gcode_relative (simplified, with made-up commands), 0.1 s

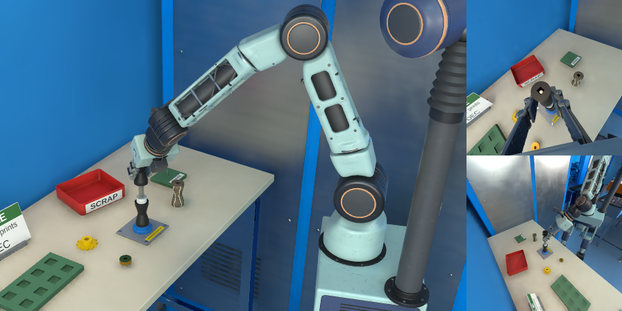R 559 -145 1034, 39 -52 -76, -80 -59 -1, 31. Base. Camera 133 1187 1865, 13 -86 -49, -99 -17 4

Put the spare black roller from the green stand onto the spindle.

G91 G1 X0.2 Y0.1 Z-10.3 A0.0 B0.0 C0.0 S21.0
